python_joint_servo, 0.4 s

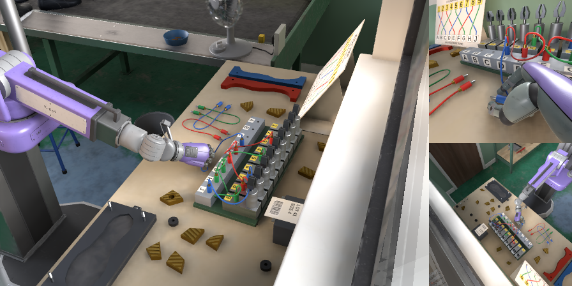R joints 0 73 53 63 -49 -30, 649 175 10, -8 71 -70, 98 18 8, 5, tips 21 32 121, 16 68 123, 6 36 87, -9 31 78, -18 32 70. Torso joints 590. Base. Camera 1186 -885 962, -34 72 -61, 92 40 -4
arm.servo_j([-0.004, 1.270, 0.053, 1.106, -0.849, -0.531])
arm.gripper.move(0.005)
arm.move_thumb(0.021, 0.032, 0.121)
arm.move_index(0.016, 0.068, 0.123)
arm.move_middle(0.006, 0.036, 0.087)
arm.move_ring(-0.009, 0.031, 0.078)
arm.move_little(-0.018, 0.032, 0.070)
torso.move(0.590)
base.move(0.000, 0.000, 0.000)

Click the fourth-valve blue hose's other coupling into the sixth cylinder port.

arm.servo_j([-0.004, 1.264, 0.054, 1.104, -0.846, -0.532])
arm.gripper.move(0.000)
arm.move_thumb(0.016, 0.044, 0.117)
arm.move_index(0.017, 0.054, 0.120)
arm.move_middle(0.006, 0.033, 0.081)
arm.move_ring(-0.009, 0.030, 0.072)
arm.move_little(-0.016, 0.031, 0.064)
torso.move(0.589)
